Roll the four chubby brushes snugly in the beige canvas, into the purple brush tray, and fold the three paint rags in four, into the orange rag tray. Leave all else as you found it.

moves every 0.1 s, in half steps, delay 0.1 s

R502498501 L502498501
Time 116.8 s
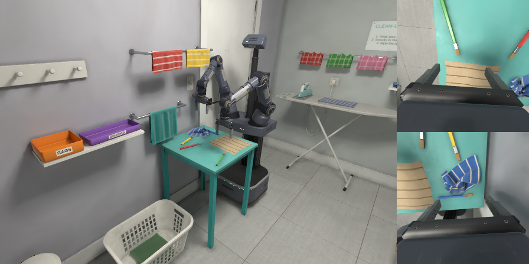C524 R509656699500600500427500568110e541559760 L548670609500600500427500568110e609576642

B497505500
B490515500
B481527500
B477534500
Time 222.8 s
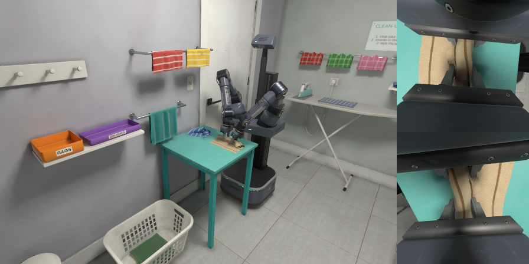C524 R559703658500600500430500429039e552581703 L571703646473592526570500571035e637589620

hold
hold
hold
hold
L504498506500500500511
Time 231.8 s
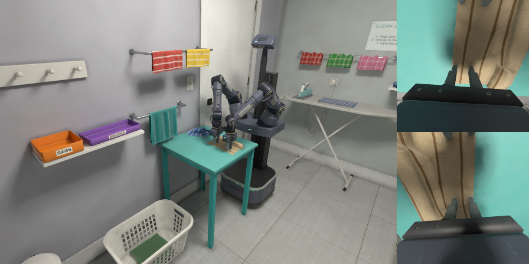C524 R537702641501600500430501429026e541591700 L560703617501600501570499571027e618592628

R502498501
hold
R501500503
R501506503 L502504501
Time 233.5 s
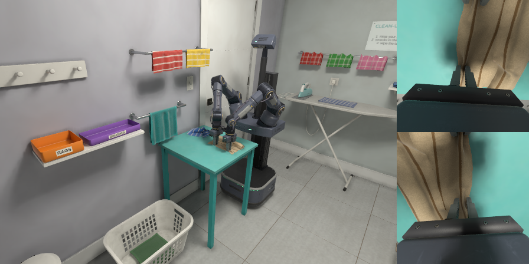C524 R537705642500600500430500429017e542592699 L560705618499600500570500571009e617593628

R507502509 L508502508500500500504
R502502505500500500496 L505502504500500500504
hold
R501502503500500500497 L502502501500500500504
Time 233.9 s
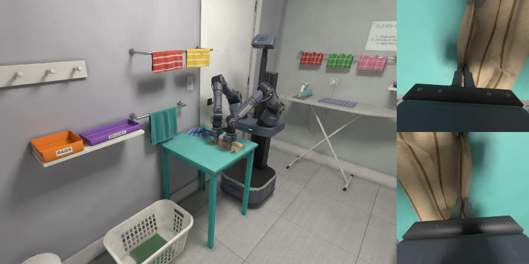C524 R538705643500600500430500429007e542591700 L561705619500600500570500571005e617592629

hold
hold
hold
R505482509 L508480508
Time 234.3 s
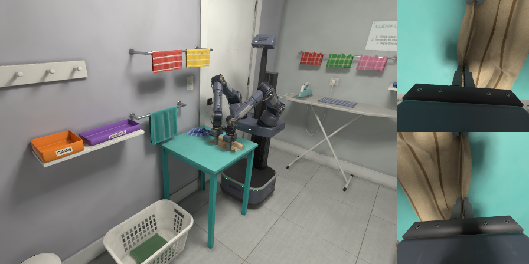C524 R538705643500600499430499429005e542591700 L561705619499600500570500571005e618592629

R510462513502500501504 L512460512
R515452515500500500500 L516448518500500500504
R517456521 L519448521
R520458524497500501500 L523452527497500501500
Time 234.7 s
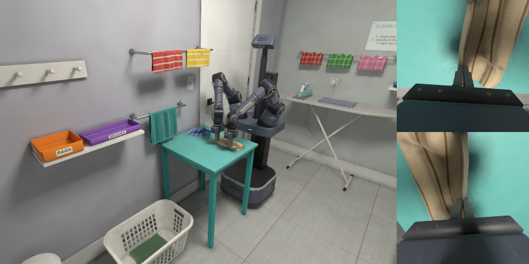C524 R540697646500600500430500429005e543587703 L563697621499600500570500571002e621587630

R524462525495500507500 L528458532494500504500
R530468532492500509500 L536466537492500509500
R535474539488500512500 L540472543488500512500
R538486543486500513500 L543484547486500513500
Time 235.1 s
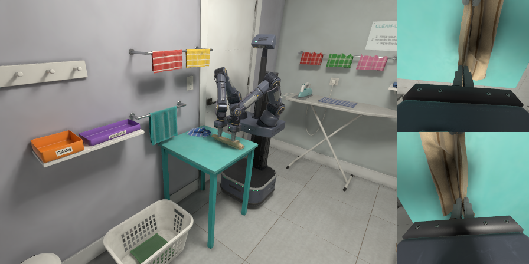C524 R547689653494600494430491429005e550575712 L571688629493600494570509571002e631575638

R536496542485500515500 L545496548483500514500
R535508539481500518500e581464504 L543510547481500518500
R534514538481500520500 L539516545481500518500
R527514529485500515500 L530518532486500513500
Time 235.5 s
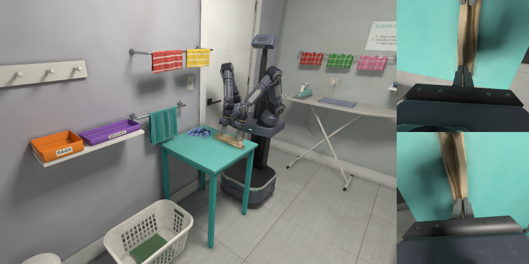C524 R554690660483597482432475431005e561569714 L579689638482597483568525569002e634568648

R514510517492500509500 L516514518490500509500
R509510510492500508500 L509514510491500507500e458496567
R508510508492500508500 L516516513e470502539
R510508511492500508500 L520516515494498504500e496510474
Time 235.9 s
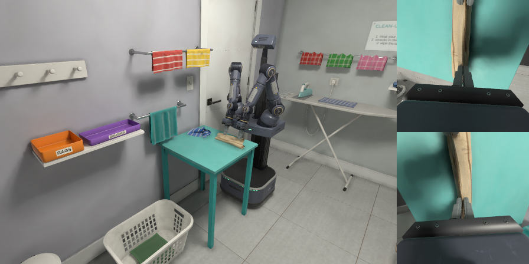C524 R557693663476594475434465433005e578567711 L582692642476594475566534566002e627565663

R510512511492500509500 L513516510489498510500e508520430
R512518514488500512500 L507520505484500517500e494532428
R512520514485500515500e696582469 L505524509484500517500
R507514509485502515500e681598480 L503520508484500517500
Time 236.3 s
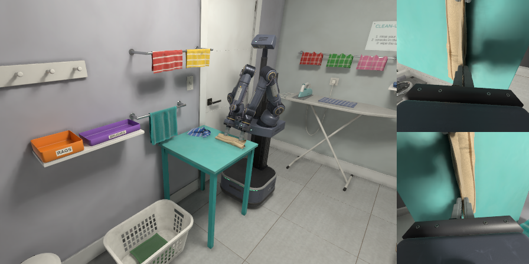C524 R560697666468589467438454437005e614577703 L586697644468589467562546563002e624570651

R500506504488500512500e619578492 L499512506488500512500
R499502502493500506500 L498506506495500507500
hold
hold
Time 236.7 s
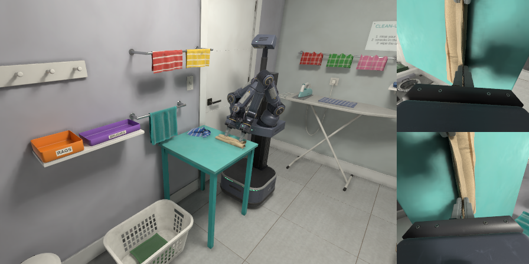C524 R560698666463585462440447440005e629587702 L585699645463585462560553561002e620575648

hold
hold
R503500503500500500516 L503498503500500500520
R506500507 L506500507
hold
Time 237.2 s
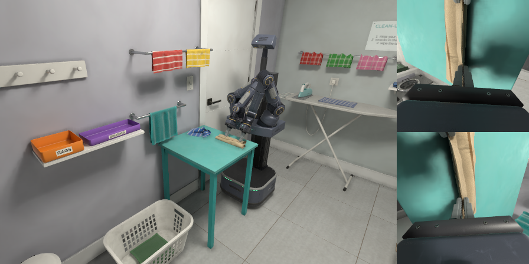C524 R560698667463585462440447440009e630587702 L586699645463585462560553561002e620575648

hold
hold
R501498503500500500504 L501498503500500500504
R502490505503500499500 L503488503501500498500
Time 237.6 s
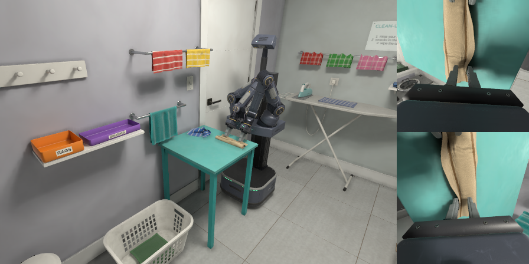C524 R560698667463585462440447440025e630587703 L586699645463585462560553561026e620575647

R505478509504500495504 L506478507503500497504
R507472509505500493500 L507472509504500495500
R507476509507500494507 L506474507505500493507
R498482499510500491500 L497478497509500489500
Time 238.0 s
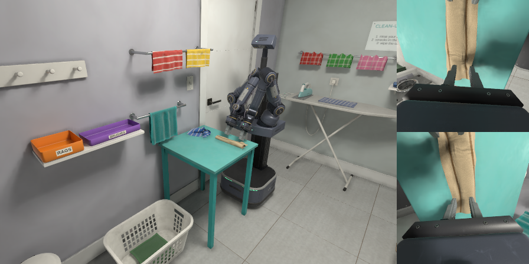C524 R562694668466587465439451438036e622579706 L587695647465587464561550562036e624571650

R490490489513500486500 L488484486514500487500
R482490481513500486507 L482486481514500487506
R482486481512500488500 L479488482514500488500
R486488487511500490500 L480488485511500490500
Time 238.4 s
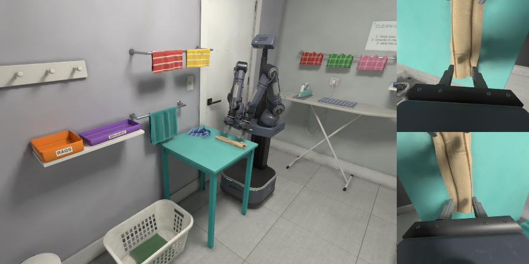C524 R559691665474593473435462434043e588566711 L585692643474593473565538566043e629565658

R487490486514500488506 L482488481512500488507
R484490482515500485500 L483486478515500485500
R479492478516500483508 L480490476519500482508
R473500471516500483500 L472498473518500484500
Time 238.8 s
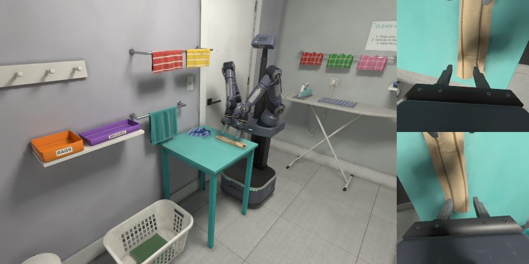C524 R555689662483597483432476431056e564567716 L580689639483597482568525570057e633567650

R470510468515500485508 L468508469514502487508
R469514467514500487500 L467512466514502488500
R469514467512500488508 L467512466514500487508
R467512466512500488500 L469512465513500486500
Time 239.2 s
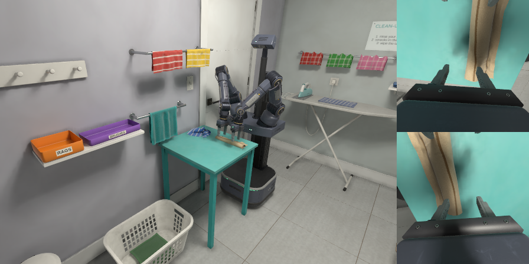C524 R549691655494600494430491429072e550574713 L573691632493600494570509571073e632575638

R471510470511500490500 L473510471511500490500
R485504485505500493500 L485506485
R497500497
hold
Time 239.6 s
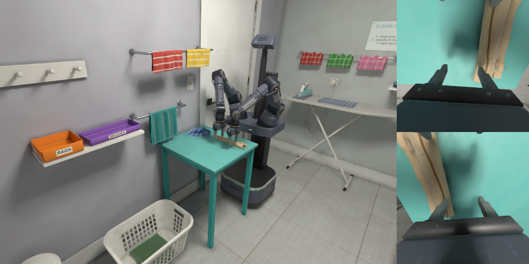C524 R544693650501600500430500429073e543582709 L568693627500600500570500571074e627582631

hold
hold
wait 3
R494488519 L500498500
R487478536 L501498503
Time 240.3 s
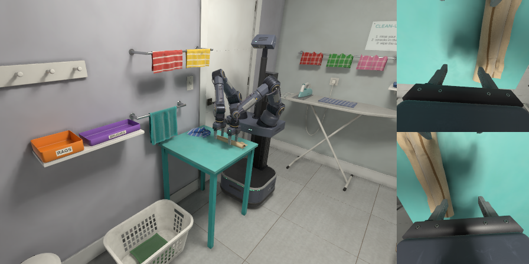C524 R544693650500600500430500429073e543581710 L568693627500600500570500571074e627582632

R480468552 L502498520
R477462560 L503498538
R473458567 L504498547
R474456571 L504500547
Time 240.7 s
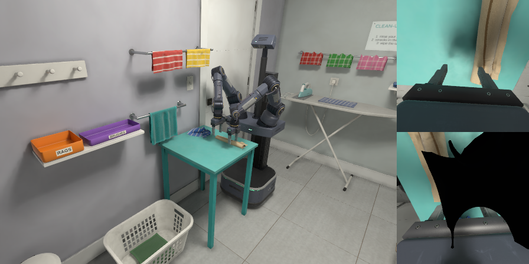C524 R540687659500600499430500429073e542576719 L568693631500600500570500571074e627581633

R472454575 L505500550
R472454575 L503500549
R473458569 L504498547
R475462563502498501500 L504502545
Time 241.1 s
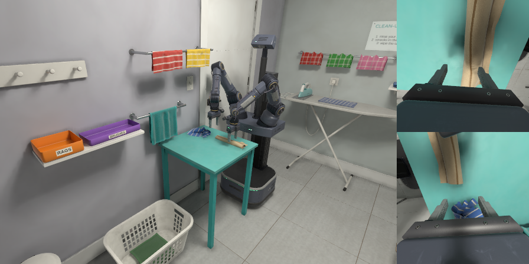C524 R533676677500600499430500429073e544567739 L569693642500600500570500571074e624578638

R481466555 L503516529
R486472544 L500532511
R492484525 L502540501
L503540499
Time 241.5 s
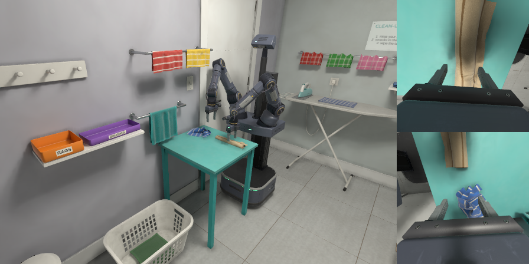C524 R529670687500600500430500428073e547565748 L569698647500600500570500571074e620580639

L503530499
L502520501
L500508500500500500500
hold
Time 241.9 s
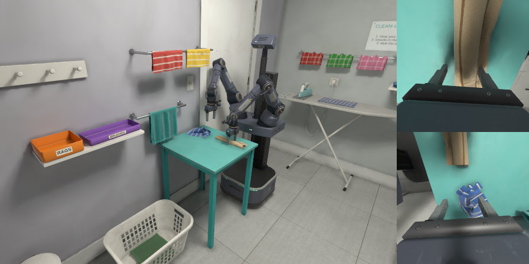C524 R529670687500600500430500428073e547565748 L569703647500600500570500571074e617583638

hold
hold
L504498502500500500497
L505500504500500500496
L507500505
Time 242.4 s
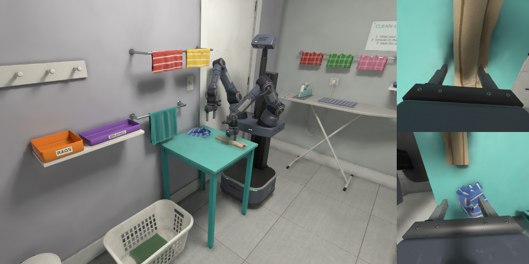C524 R529670687500600500430500428073e547565748 L570704647500600500570500571074e617583638

hold
L503498503
hold
hold
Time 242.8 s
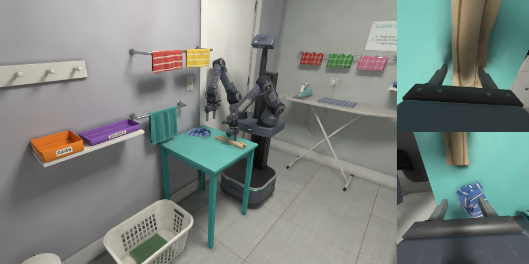C524 R529670687500600500430500428073e547565748 L570704647500600500570500571074e617583639

hold
L502498501500500500497
hold
L502500501500500500497
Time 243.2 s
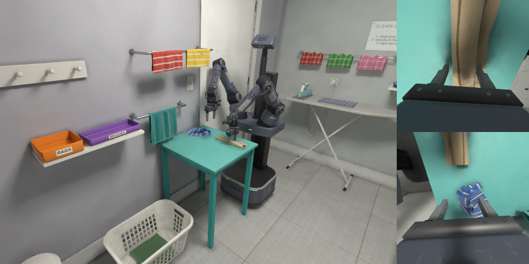C524 R529670687500600500430500428073e547565748 L570704647500600500570500571067e617583639

hold
L502500501500500500497
L502498501
L502498501500500500497
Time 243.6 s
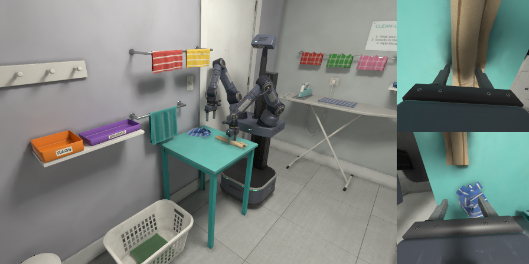C524 R529670687500600500430500428073e547565748 L570704647500600500570500571061e617583639

hold
L502498501500500500497
hold
L500500500499500502497
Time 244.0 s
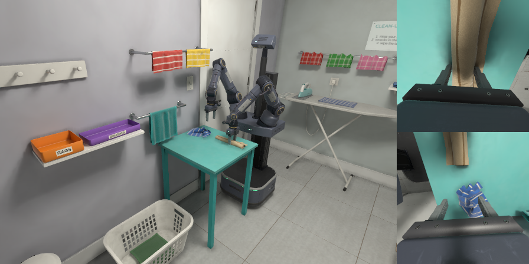C524 R529670687500600500430500428073e547565748 L570704648500600500570499571055e617583639

hold
L502498501500500500497
L502498501
L502498501500500500497
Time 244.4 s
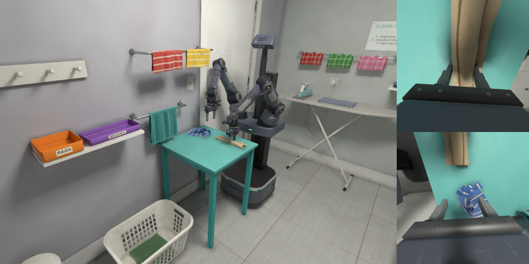C524 R529670687500600500430500428073e547565748 L570704647500600500570500571049e617583639

hold
L502500501
hold
hold
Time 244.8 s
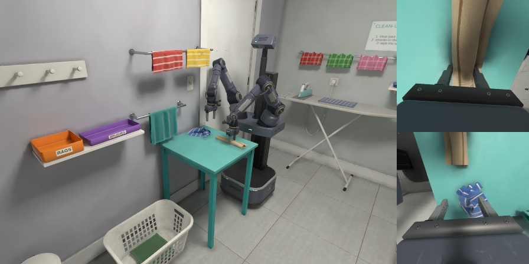C524 R529670687500600500430500428073e547565748 L570704647500600500570500571048e617583639

hold
hold
hold
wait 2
L502496501
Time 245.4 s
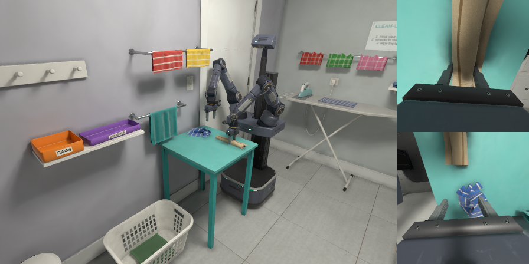C524 R529670687500600500430500428073e547565748 L570704647500600500570500571048e617583639

L502492501
L502490501
L502488501
L502482501
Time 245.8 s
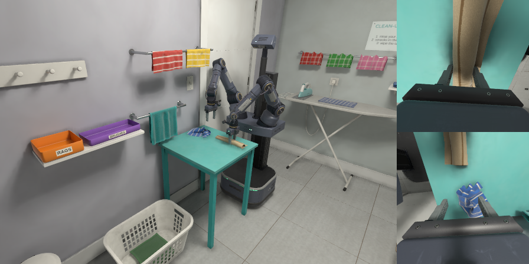C524 R529670687500600500430500428073e547565748 L570702647500600500570500571048e618582639

L502474501
L500470500
L502468501500500500497
L502470501
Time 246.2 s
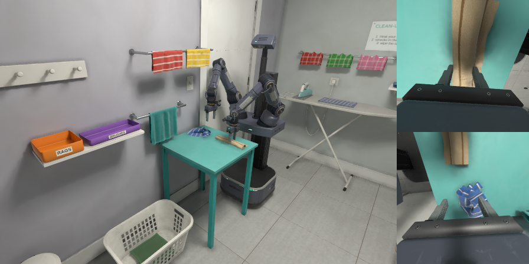C524 R529670687500600500430500428073e547565748 L570697647500600500570500571046e621580639

L502472501
L500472500
L502474501
L502482501
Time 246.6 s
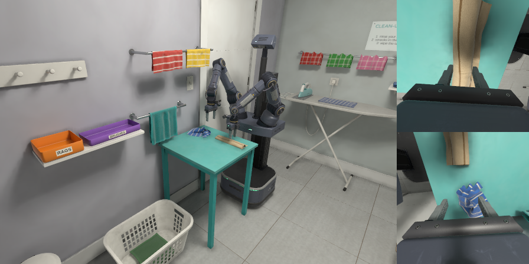C524 R529670687500600500430500428073e547565748 L570691647500600500570500571046e624577640

hold
L502500501500500500497
L502500501
L502500501500500500497
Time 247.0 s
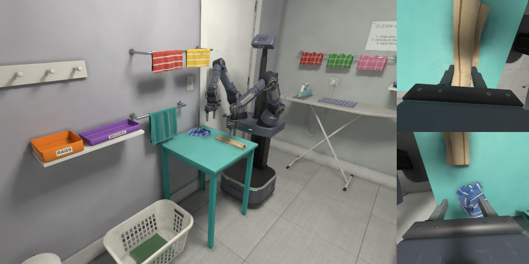C524 R529670687500600500430500428073e547565748 L570690647500600500570500571041e626576640

hold
L502498501500500500497
hold
L502500501500500500497
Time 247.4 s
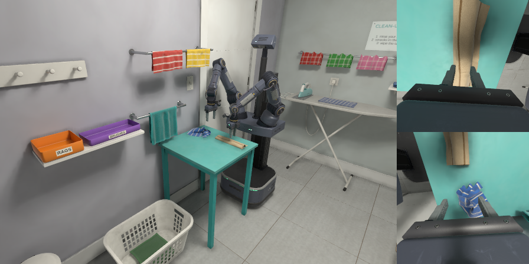C524 R529670687500600500430500428073e547565748 L570690647500600500570500571035e626576640

L502500501
L502500501500500500497
hold
L502498501500500500497
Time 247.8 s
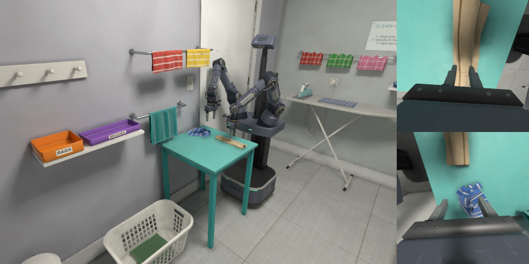C524 R529670687500600500430500428073e547565748 L570690647500600500570499571029e625576640

hold
L500498500500500500497
hold
L502500501499500502497
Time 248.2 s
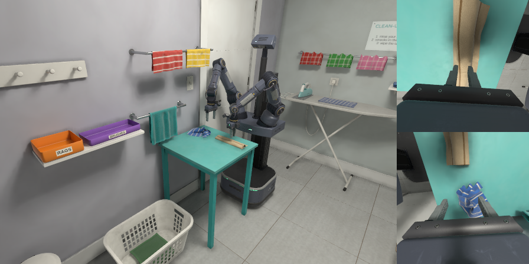C524 R529670687500600500430500428073e547565748 L570690647501600501570499571023e625576640

hold
L502498501500500500497
hold
L502498501500500500497
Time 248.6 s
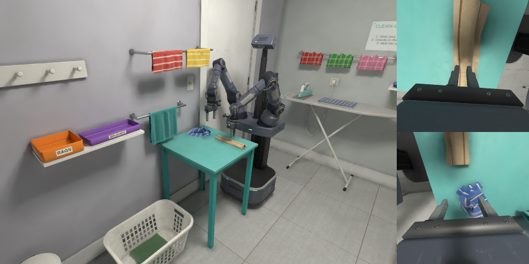C524 R529670687500600500430500428073e547565748 L570690647500600500570500571017e626576640

hold
L502500501500500500497
hold
L502500501500500500497
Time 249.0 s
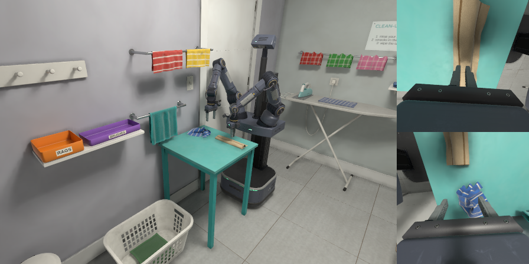C524 R529670687500600500430500428073e547565748 L570690647500600500570500571011e625576640

L502498501
L502498501500500500509
R512500492 L506500496
R528504475 L514502488500500500524
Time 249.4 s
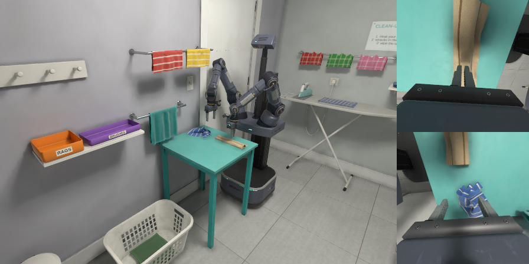C524 R529670687500600500430500428073e547565748 L570690647500600500570499571006e626576640

R544510458 L521502483
R554514449 L521502481499500502530
R559518443 L519504480
R565522439 L519504482500500500516
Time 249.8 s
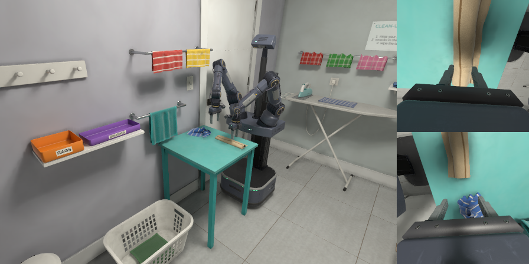C524 R538672678500600500430500428073e546566741 L574691644500600500570500571044e628576639

R569532436 L521504483
R565540439 L521502481500500500516
R558546446 L521502481
R550554454 L519504480
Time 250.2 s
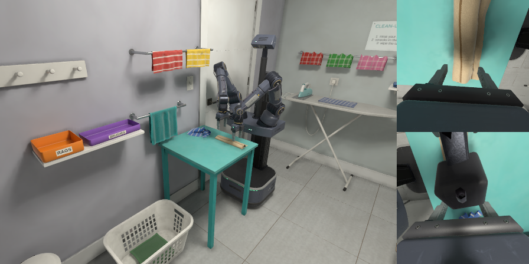C524 R553681663500600501430500428073e548571722 L579692639500600500570500571074e632575637

R537554466 L514502487
R525552478
R516548489 L502510501
R506544496 L501528503
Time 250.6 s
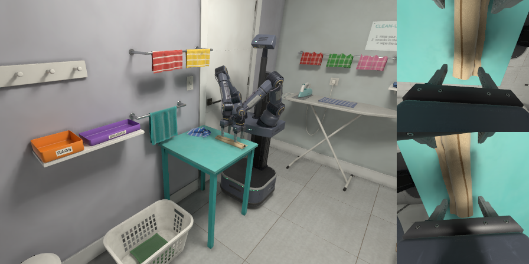C524 R559693658500600500430500428073e549577710 L580693637500600500570500571074e633576636

R502544501 L501542503
R499542502 L499542502
R500536504 L502538501
R501528503 L502528501
